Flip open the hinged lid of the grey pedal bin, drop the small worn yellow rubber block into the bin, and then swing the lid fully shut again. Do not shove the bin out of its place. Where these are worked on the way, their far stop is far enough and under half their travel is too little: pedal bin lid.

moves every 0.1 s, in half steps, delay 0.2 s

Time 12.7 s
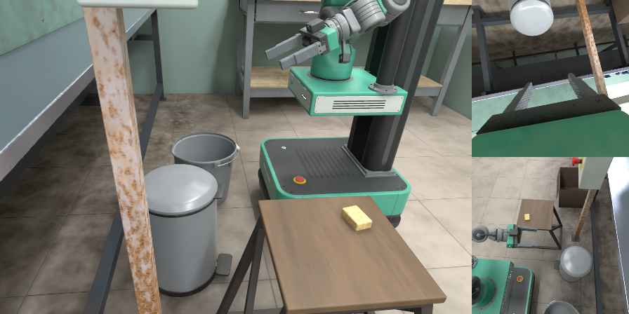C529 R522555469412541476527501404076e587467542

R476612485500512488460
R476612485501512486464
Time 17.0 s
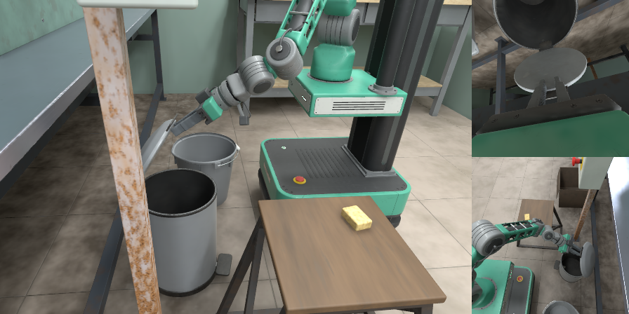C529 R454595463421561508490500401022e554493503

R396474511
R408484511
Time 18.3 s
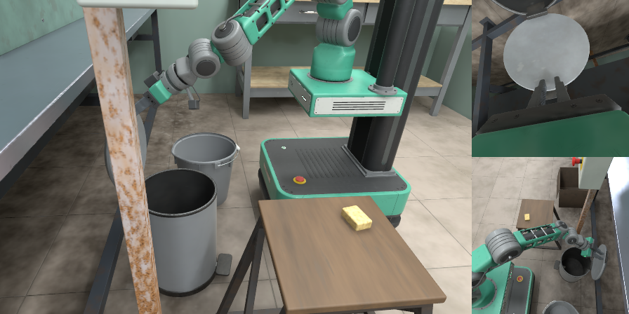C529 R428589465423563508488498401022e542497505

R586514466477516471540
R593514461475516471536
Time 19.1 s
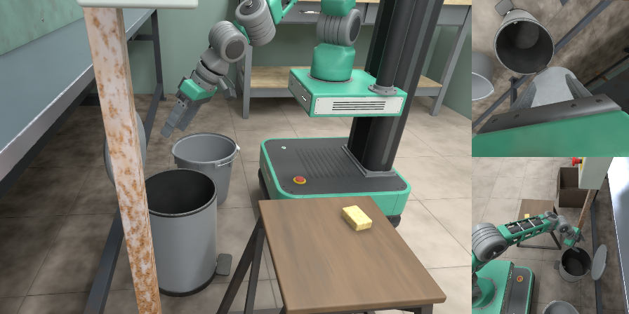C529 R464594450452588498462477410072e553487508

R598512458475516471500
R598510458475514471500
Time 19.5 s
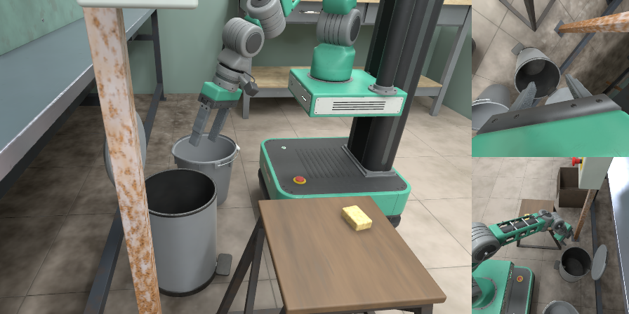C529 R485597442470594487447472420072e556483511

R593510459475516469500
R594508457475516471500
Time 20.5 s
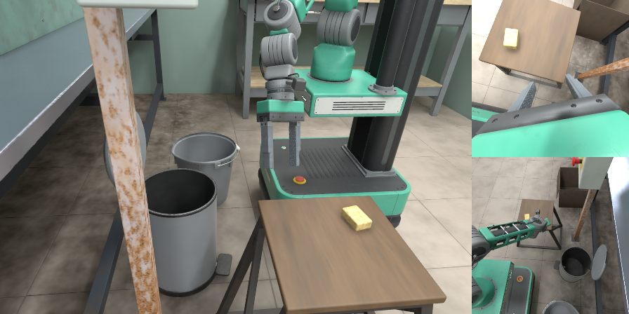C529 R533600421509587451415481450072e561481514

R600504456475516471500
R598504456477516471500
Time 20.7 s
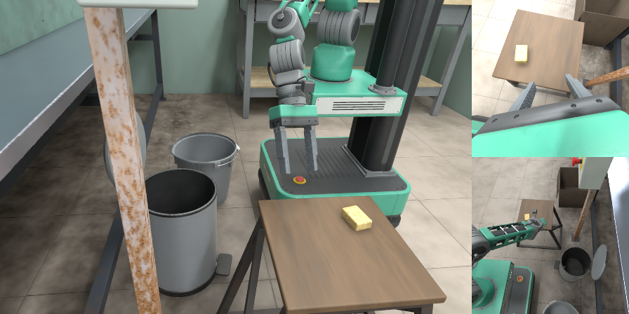C529 R543601416515581444411486456072e562482513

R587504462480512476500
R567502468483510481500
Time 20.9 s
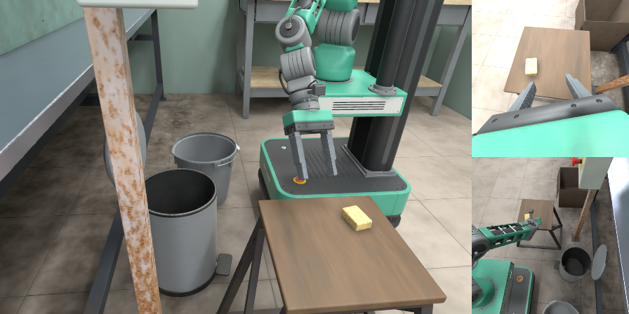C529 R554602412519575436408492462072e563483511

R545502480488506488500
R526502491493504493500
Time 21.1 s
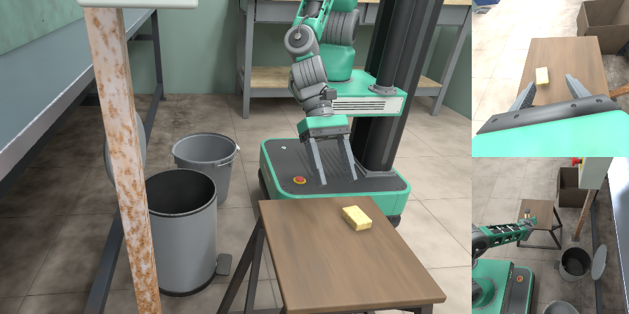C529 R562602408522569431406497467072e564485509

R511500496
hold
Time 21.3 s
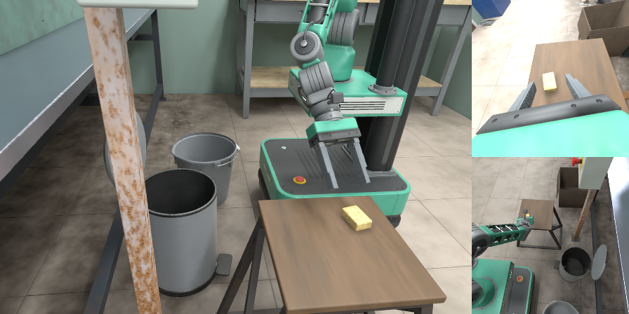C529 R566602406523566428405499469072e565486508

R500500500498500500500
hold
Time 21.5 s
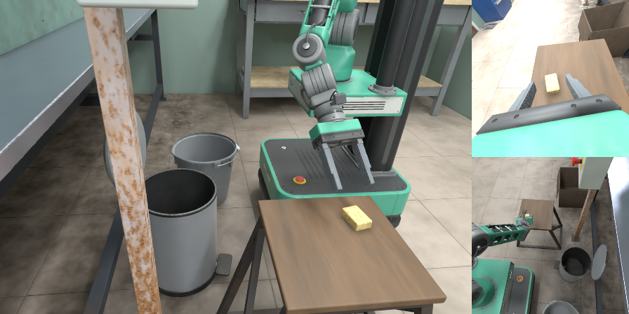C529 R567602406523565428405500469072e565486508

hold
R502516488
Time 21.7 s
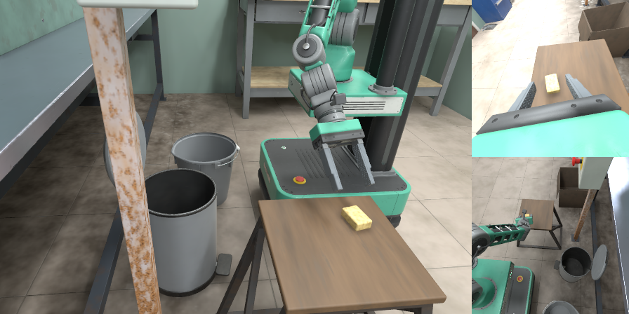C529 R567602406524565427405500469072e565486508

R506536477
R508550469500498500500
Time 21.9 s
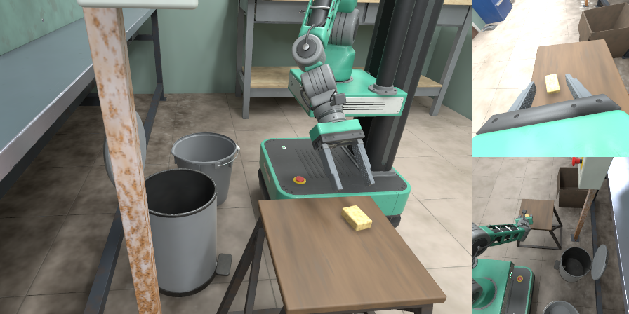C529 R567602406523564427405500469072e565487507

R510552469
R509548475
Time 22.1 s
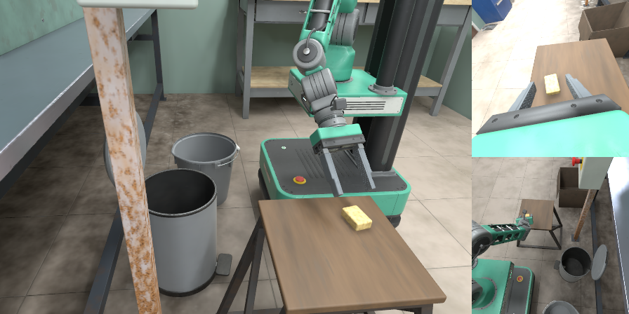C529 R568607403524565427405500469072e564491503

R505536483
R502524488
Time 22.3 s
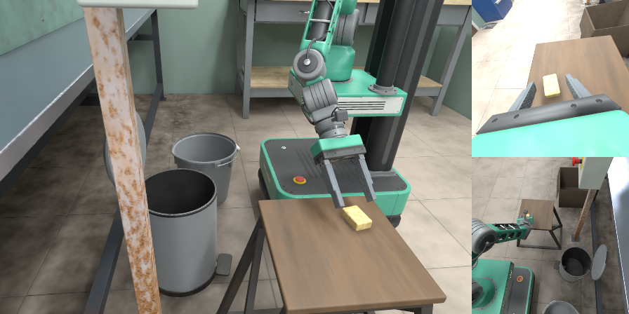C529 R569613399524565428405500468072e563495499

R502514492
R503506496
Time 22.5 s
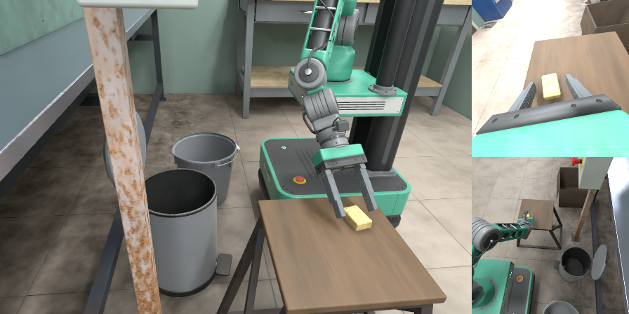C529 R569616398524564428405500468072e563498497

R500500498
hold
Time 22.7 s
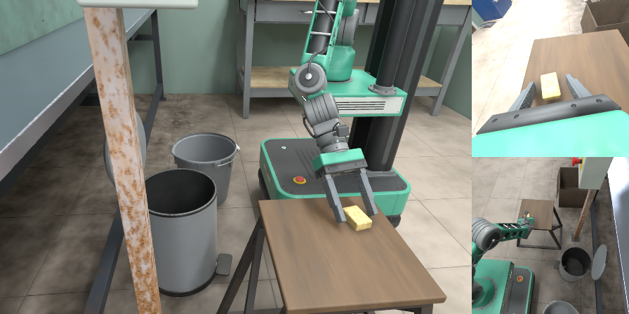C529 R569617397524564427405500468072e563498497

hold
hold
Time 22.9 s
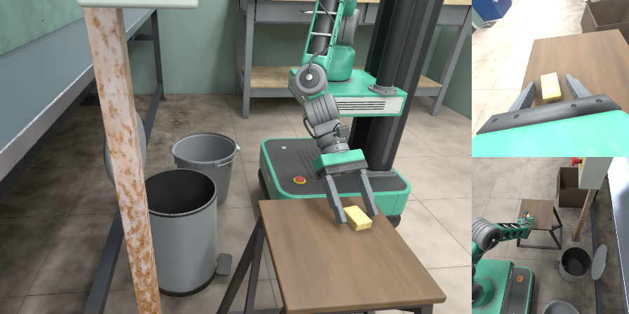C529 R569617397524564427405500468072e563498497

R500500500500500500460
R500500500500500500460
R500500500500500500460
hold
R500500500500500500460
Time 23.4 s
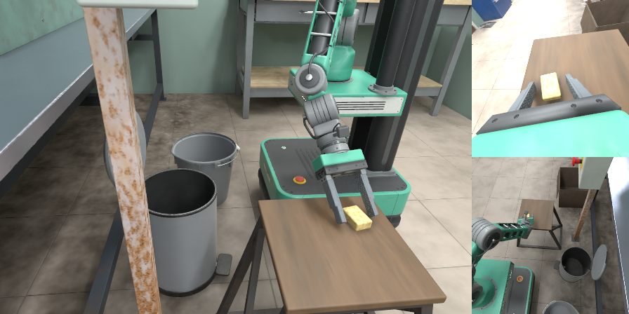C529 R569617397524564427405500468069e563498497

R500500500500500500460
R500500500500500500460
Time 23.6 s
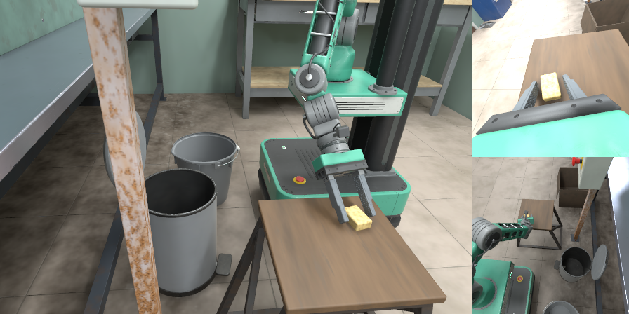C529 R569617397524564427405500468051e563498497

R500500500500500500460
hold
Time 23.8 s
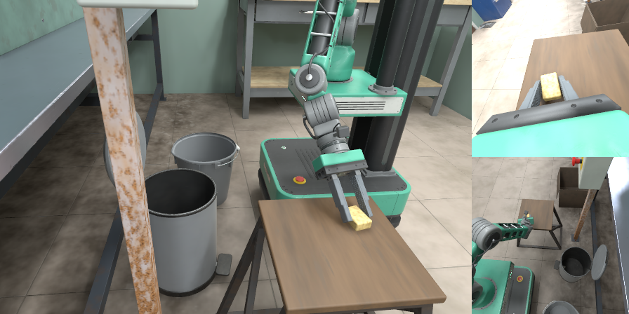C529 R569617397524564427405500468039e563498497

hold
R495476503500502500500
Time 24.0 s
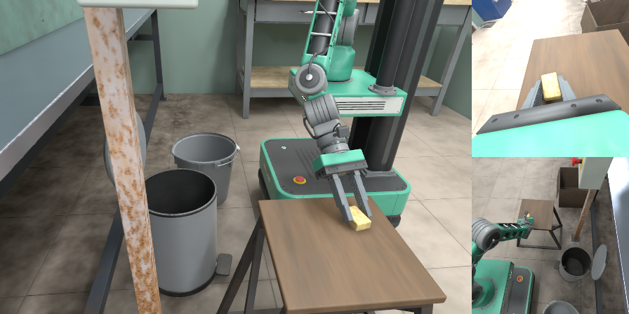C529 R569617397524564427405500468036e563498497

R489450506500506500500
R471430515500512498500
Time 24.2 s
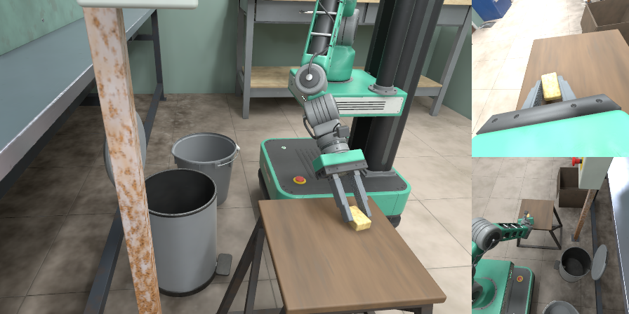C529 R569616397524564427405500469036e563497498

R452434525502518498500
R429458539504524499500
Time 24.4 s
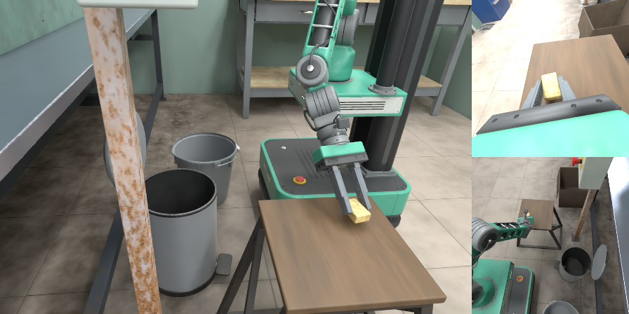C529 R567609398521564426404500473036e564492502

R411486550504526499500
R402502556504528499500
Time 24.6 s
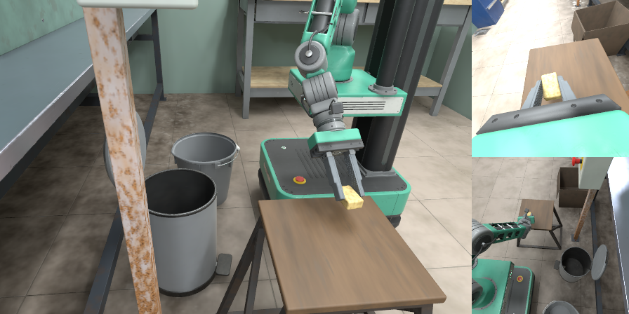C529 R560604402515565426402501481036e565487507

R399506558504528499500
R399508558504528499500
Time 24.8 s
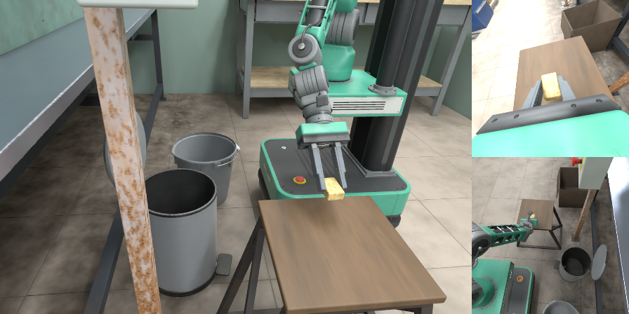C529 R549604408508566425400502490036e563485510

R399510558504528499500
R402510556504528501500
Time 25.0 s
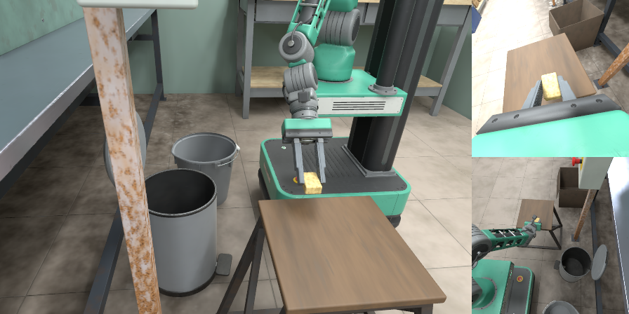C529 R539605414502567426400503500036e560484513

R399508558504528501500
R399506558504528499500
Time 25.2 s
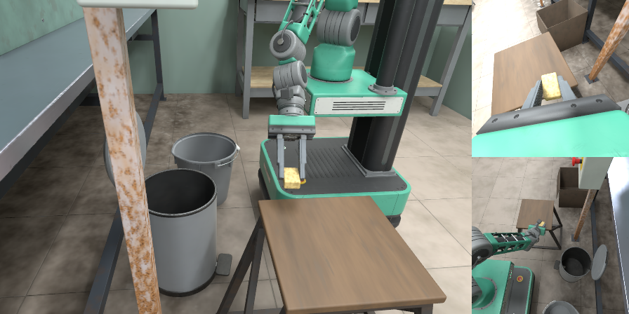C529 R529606420494568427401503510036e558484515

R402508556504528499500
R401508558504530499500
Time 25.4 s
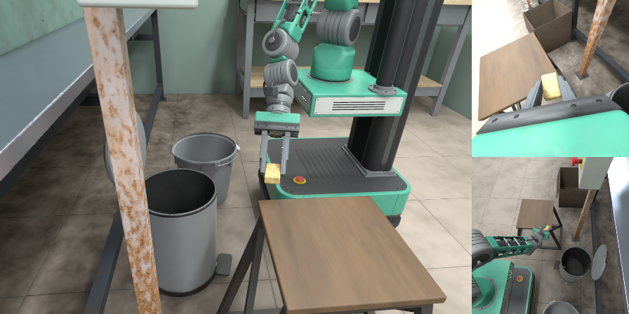C529 R518606426488569429402503520036e556484518

R399508558504530499500
R399508558504528501500
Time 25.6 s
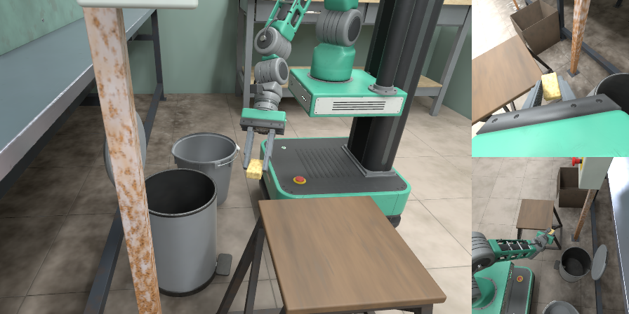C529 R508607432481570431405504530036e554484520

R401510558504528499500
R403512561504528499500
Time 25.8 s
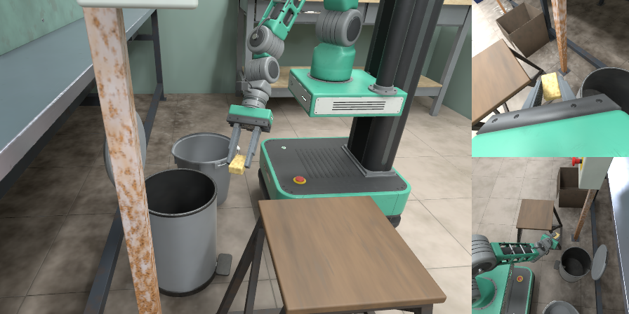C529 R497608438474571435408503540036e551484521

R405516559504528499500
R412530554504528501500
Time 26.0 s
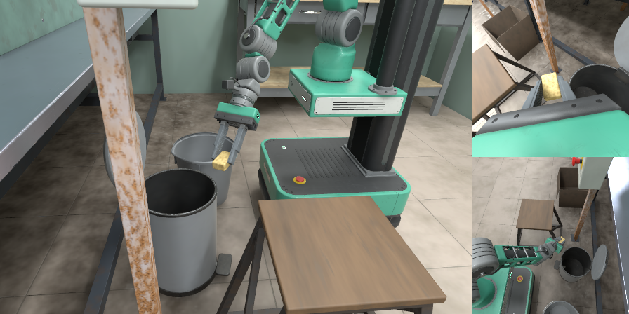C529 R487609444468572439413503549036e548485523

R417542551504530501500
R426558545504530499500
